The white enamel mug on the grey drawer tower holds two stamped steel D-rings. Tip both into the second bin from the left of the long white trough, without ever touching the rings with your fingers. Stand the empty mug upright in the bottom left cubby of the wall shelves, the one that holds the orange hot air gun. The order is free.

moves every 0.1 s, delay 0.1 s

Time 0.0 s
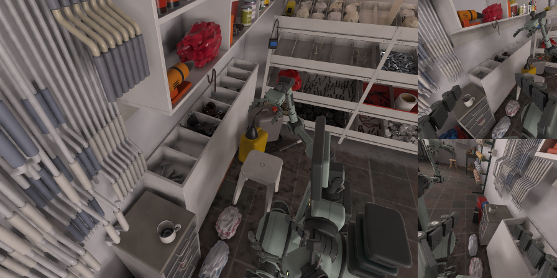C543 R558666463439540432425498566116e627719512 L540660326461525589592502540116e553727253

hold
R498502498
R495505495500501500500
R489512490501502499500
R482518484501503498500
R477524478501503498500
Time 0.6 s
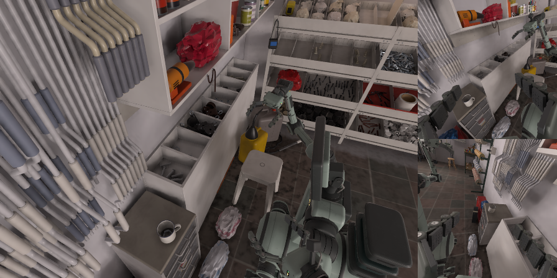C543 R554669460438542434426498567116e627721512 L540660326461525589592502540116e553727253

R473528474501504498500
R472530473501504498500
R471530472501504498500
R471530472502505498500
R471530472502505498500
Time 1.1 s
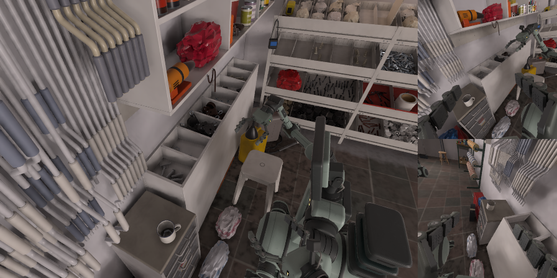C543 R539685446435546439431500573116e622725510 L540660326461525589592502540116e553727253

R471530473501504498500
R471530473501504498500e475512490
R471530472501505498500
R471530472501505498500
R471530473502505498500
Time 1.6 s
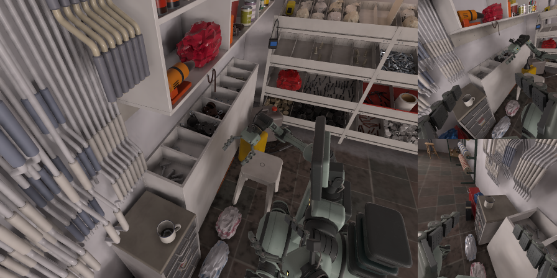C543 R522702430433551446438500578116e609730505 L540660326461525589592502540116e553727253

R471530473502505498500
R471530472501505498500
R470530472501504498500
R470531472502504498500
R471531473502505498500
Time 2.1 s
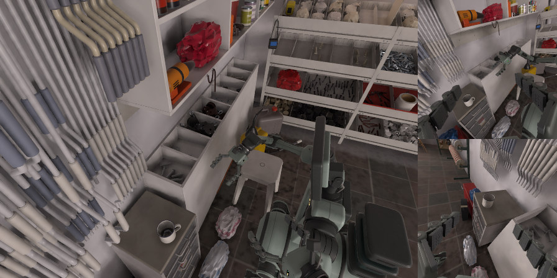C543 R506719415431555453444501583116e594736496 L540660326461525589592502540116e553727253

R471530473501505497500
R471530473501505497500
R471531473502505498500
R471532474502505498500
R472533476501505498500
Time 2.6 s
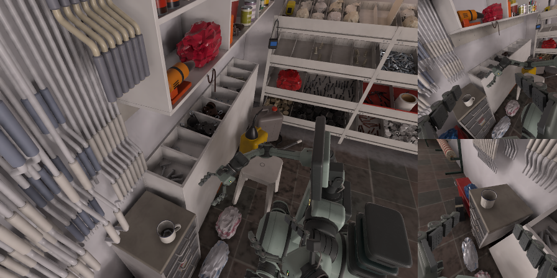C543 R490736400430560461452501587116e580742482 L540660326461525589592502540116e553727253

R473534478501505498500
R475532481502504498500
R478530485502504498500
R484524489
R490516494500502500500
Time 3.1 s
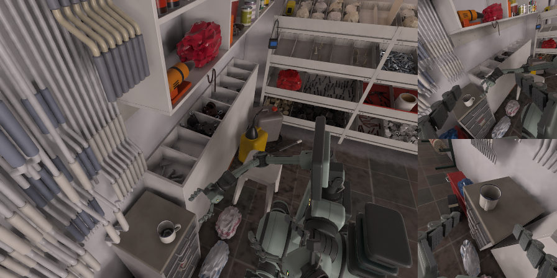C543 R477753389430564468458500591116e571747468 L540660326461525589592502540116e553727253

R495508498
R498503499
hold
hold
R495504498500501499471
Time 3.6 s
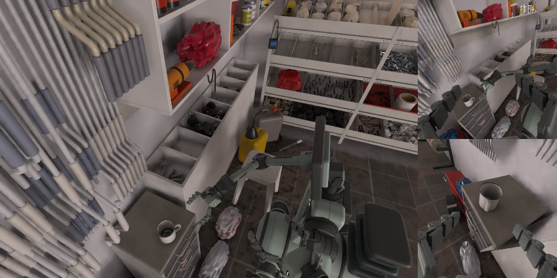C543 R475756388430564469460500591116e571748466 L540660326461525589592502540116e553727253

R490510496500501499460
R485515493501501500460
R481519491500501500460
R479521490500501500460
R479521491500501500460
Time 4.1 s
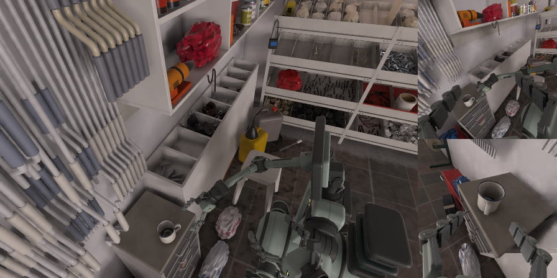C543 R467764384430565470461500592097e568749460 L540660326461525589592502540116e553727253

R482518492500502501460
R484515493500502501464
R489511494
R493506497
hold
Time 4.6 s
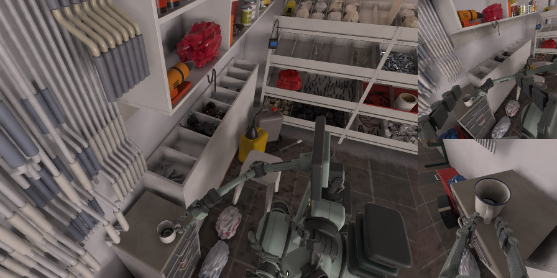C543 R458772380429565472463500593040e565750452 L540660326461525589592502540116e553727253

hold
R500500500500500500460
hold
hold
hold
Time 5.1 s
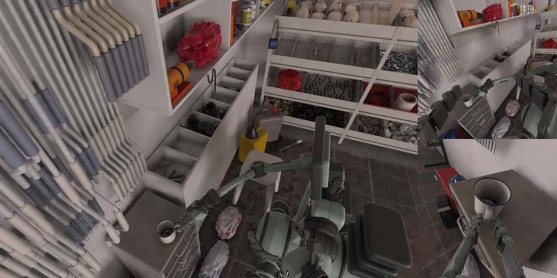C543 R458772381429565472463500593016e565750452 L540660326461525589592502540116e553727253

hold
hold
hold
hold
R500497500 L500498500
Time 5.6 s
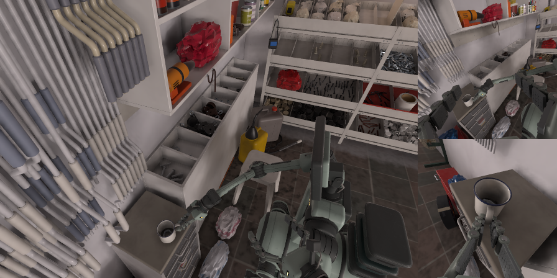C543 R458772381429565472463500593012e565750452 L540660326461525589592502540116e553727253

R500491500e500492499 L500491500e500491500
R500482499e500483499 L500483500e500483500
R500476499e500478500 L501477500e500477500
R500474500e500478501 L500476500e500476499
R500475500e500479501 L500476500e500476499
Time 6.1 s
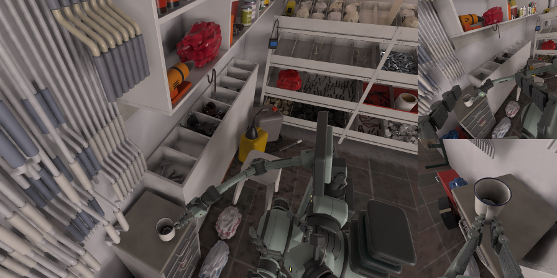C543 R458764380429565472463500593012e565743451 L540652326461525589592502540116e553720253

R501479500e501481500 L501480500e500480500
R500487500e502485500 L500488500e500488502
hold
hold
hold
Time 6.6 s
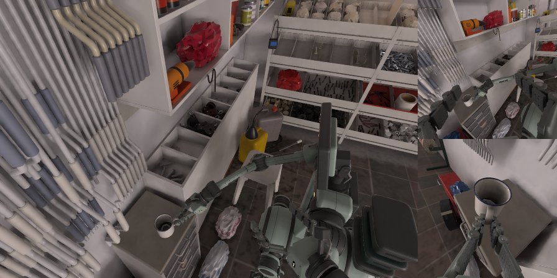C543 R458757380429565472463500593012e565734451 L540645326461525589592502540116e553712253

hold
L501499500
R501497501
R502491504499501501500
R504481510497503500500
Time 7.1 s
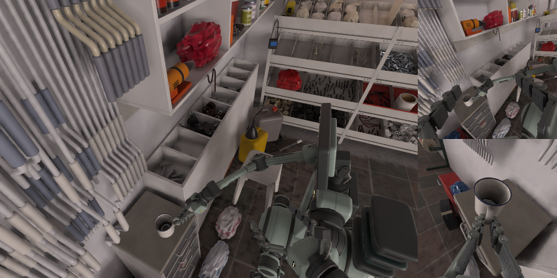C543 R458756381429565472463500593012e565735452 L540645326461525589592502540116e553712253

R506470517496505499500
R507464523495506499500
R507464526493507498500
R507467530492509498500
R507471533491511498500
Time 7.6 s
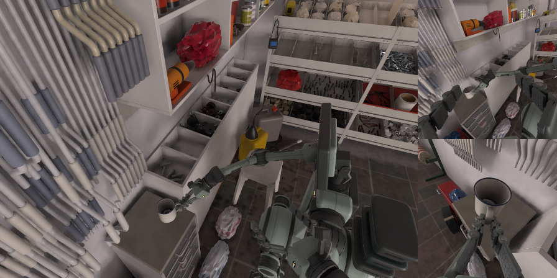C543 R462739392428564474474510596012e566732459 L540645326461525589592502540116e553712253

R506475535490512497500
R506479538489512497500
R505482539489513497500
R505484539489514497500
R504484539488514497500
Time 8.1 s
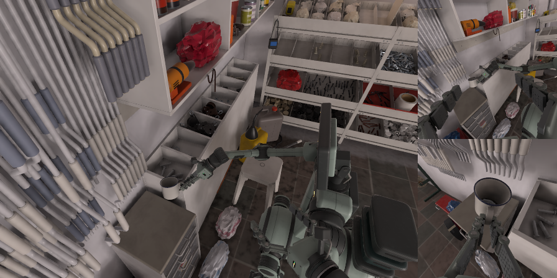C543 R465727412426564478498530595012e570731468 L540645326461525589592502540116e553712253

R503486540488513497500
R501488540489513497500
R499490540489514497500
R497491538489514497500
R496493539489514497500
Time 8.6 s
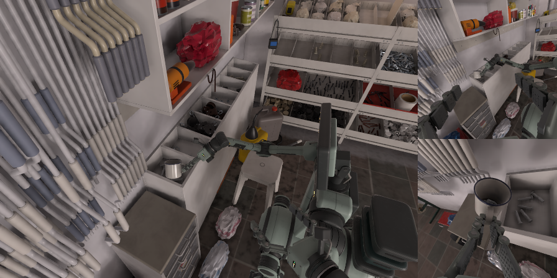C543 R466720434425564483524550583012e574730474 L540645326461525589592502540116e553712253

R495495539489514497500
R494495538489514498500
R493495538489514498500
R493496539489514497500
R493496539489514497500
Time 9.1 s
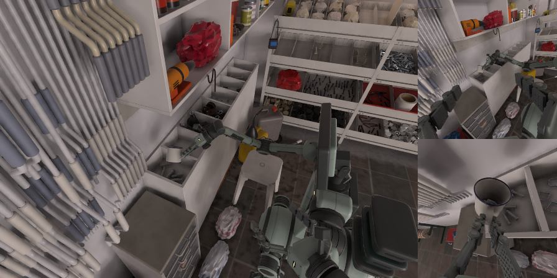C543 R463718456426566488547564561012e575728477 L540645326461525589592502540116e553712253

R494496538489513497500e497494500
R494496537489513498500
R494496536489514498500
R494497534489513499500
R495497531488513500500
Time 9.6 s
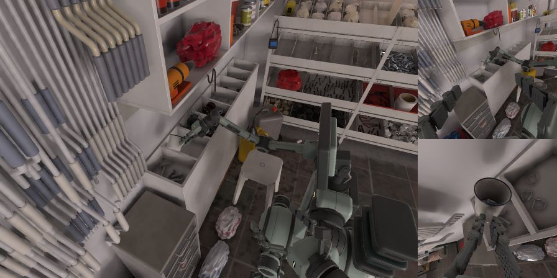C543 R459716477427568492563571531012e574724478 L540645326461525589592502540116e553712253

R496499526488512501500
R497500521488511503500
R497501516487511505500
R498503512487510507500
R499503510487509508500
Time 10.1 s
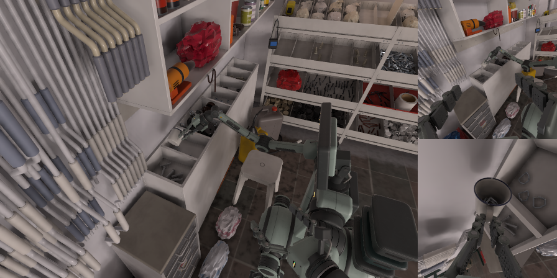C543 R457716489422562492563578498012e574724478 L540645326461525589592502540116e553712253

R500504508487509508500
R500504506487509508500
R500504506487508509500
R501504507487507510500
R503505507487506511500
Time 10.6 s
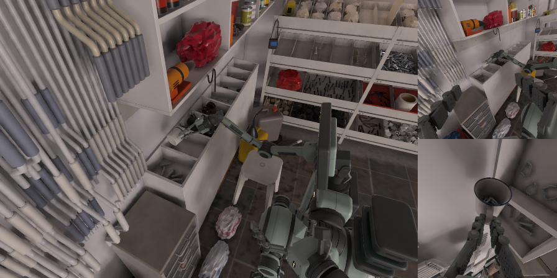C543 R457719493412547491547582468012e579734476 L540645326461525589592502540116e553712253

R505505507487506511500
R506505508487505511500e511522486
R506505508488504511500
R507506508488503512500
R508506509487503513500
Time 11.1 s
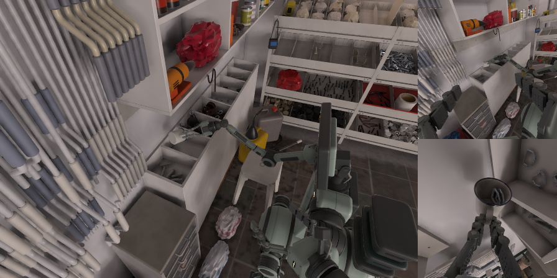C543 R460722498404525491526579444012e585745469 L540645326461525589592502540116e553712253

R508507509487502513500
R508507508488502512500
R509507509488502512500
R508506508489501511500
R506505506493500508500
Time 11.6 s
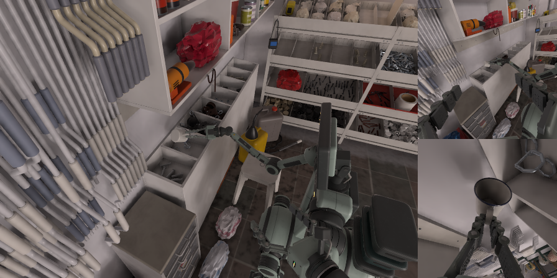C543 R465726503400499492506567426012e591754462 L540645326461525589592502540116e553712253

R503503503496500504500
R501501501
hold
hold
R500499500500500501500
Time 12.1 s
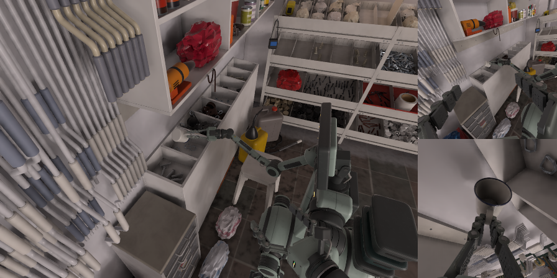C543 R466727504401493492502563422012e592756460 L540645326461525589592502540116e553712253

hold
hold
R504497498503500500500
R508493496506499499500
R515487494511497498500
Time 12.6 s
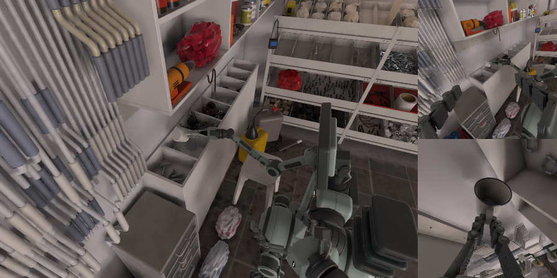C543 R467726504401493492502565424012e592756460 L540645326461525589592502540116e553712253

R520483492515496498500
R523482491517495497500
R523481491517495497500
R524480491517495497500e513497517
R524480491518495498500
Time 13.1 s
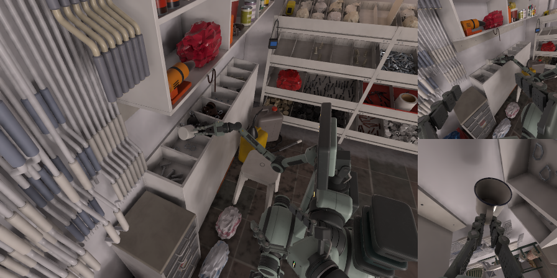C543 R479717499401503484512584447012e601756468 L540645326461525589592502540116e553712253

R523480491518495498500
R523481491517495497500
R523480492517495497500
R522480492518495497500
R521481493518495497500
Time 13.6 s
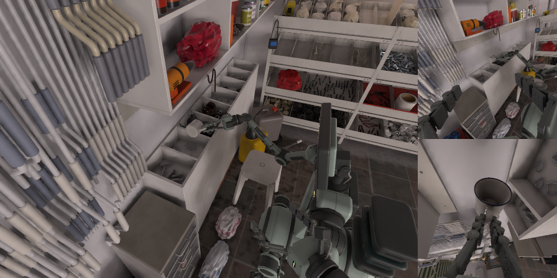C543 R492706494404516479521595479012e608753478 L540645326461525589592502540116e553712253

R521481493517495497500
R521480493517495497500
R520480493518495497500
R520481493517495497500
R520481494517495498500
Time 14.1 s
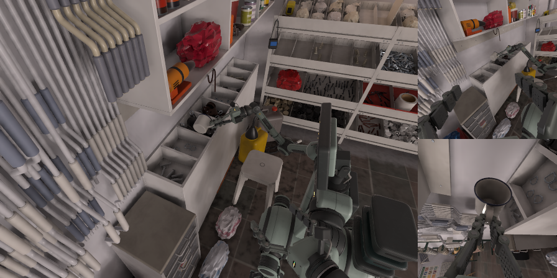C543 R503696490407530478528595514012e613743490 L540645326461525589592502540116e553712253

R520481494517495498500e503481515
R519481494517495497500
R519481493517495497500
R520481493517496497500
R520481494517496497500
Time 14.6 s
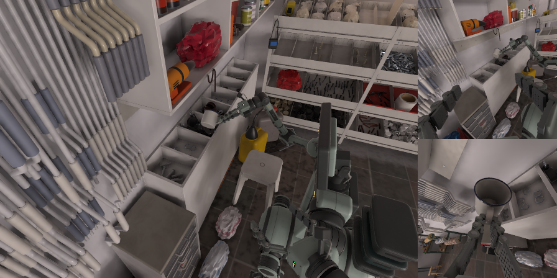C543 R514685486411543482531583546012e616731499 L540645326461525589592502540116e553712253

R519480494517495497500
R519480494517495497500
R519479495517495498500
R518478495517495498500
R516476495517496497500
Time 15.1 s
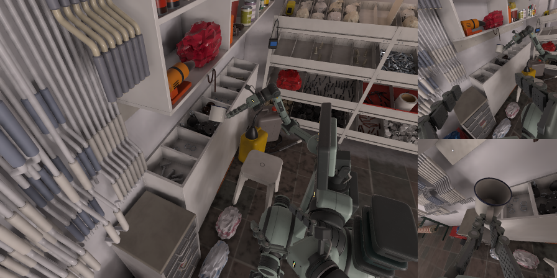C543 R525674483416553491530561573012e617717507 L540645326461525589592502540116e553712253

R513472495517496497500
R510467496517495497500e495458508
R507464498517495498500e500452507
R505460500517495498500e499450504
R502457500516496498500e498450500
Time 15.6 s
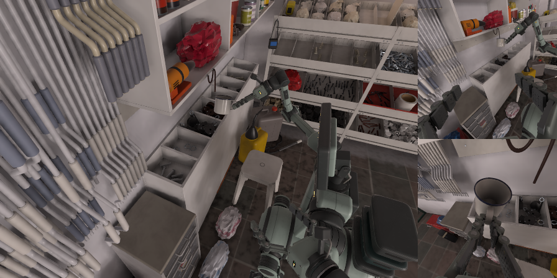C543 R531657481420560503526531591012e614695511 L540645326461525589592502540116e553712253

R501455500515496499500e499449497
R501453500513496499500e502451495
R502452500511497499500e504450492
R501451500509498500500e505452489
R500450500507498501500e506455487
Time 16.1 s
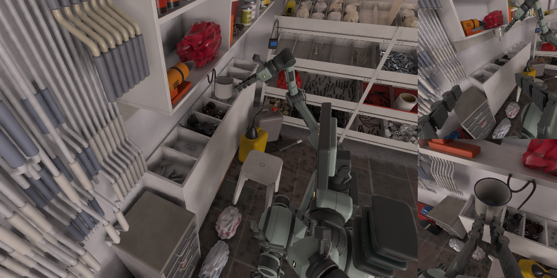C543 R531632481423563513521506598012e613666509 L540645326461525589592502540116e553712253

R500454500e504461486
R501461500502500502500e502470487
R501473500e502478490
R500483499501500501500e503486493
R500492500
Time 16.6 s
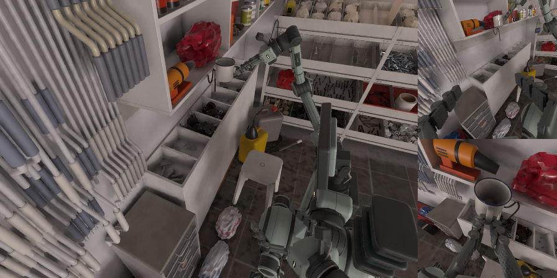C543 R532612481423562515519501598012e614646502 L540645326461525589592502540116e553712253

hold
hold
hold
R498496501500500501500
R495490503501500502500
R489483505501500504500
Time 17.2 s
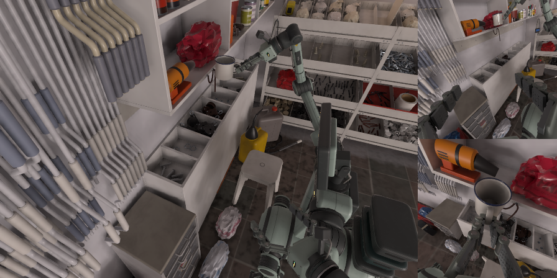C543 R531610482422561515519500598012e614645501 L540645326461525589592502540116e553712253

R484477507501500506500
R478473510501500507500
R473472512502499508500
R467475512502499509500
R464479513502499510500
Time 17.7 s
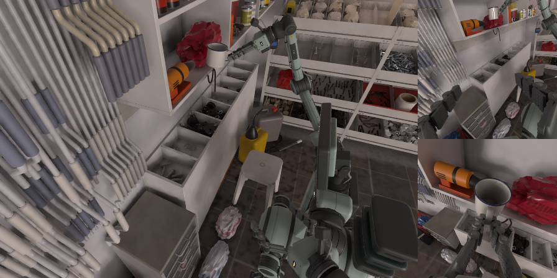C543 R521598486417553515518500598012e609639496 L540645326461525589592502540116e553712253

R462485514502499509500
R462490515502500507500
R462495515501500506500
R463499515501499505500
R467504515
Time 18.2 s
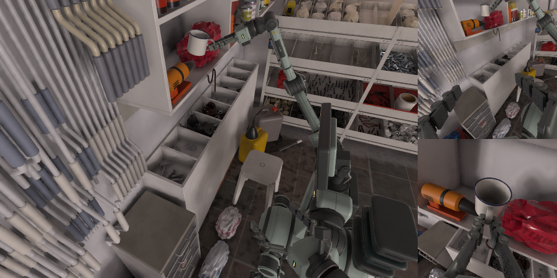C543 R500590494410542515516500599012e599637490 L540645326461525589592502540116e553712253

R471507513
R476511511500500499500
R481515510500501497500
R487518507499501495500
R493521505499501492500
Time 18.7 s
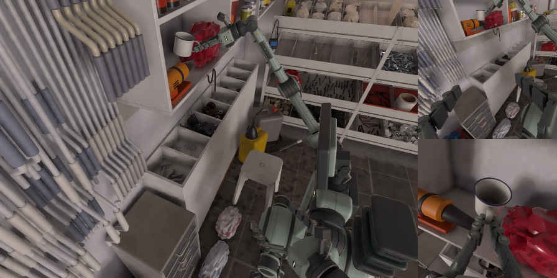C543 R485595501411543514516500599012e590637484 L540645326461525589592502540116e553712253

R496521503499501491500
R497521502498501491500
R497519502498501491500
R498517501499501492500
R499515500499501494500
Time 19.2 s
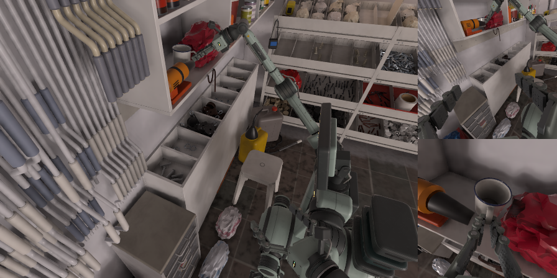C543 R482607504420558514517501598012e586635478 L540645326461525589592502540116e553712253

R499512500499501495500
R499509501500500496500
R499505500500500498500
R500503500
R500502500500500500500
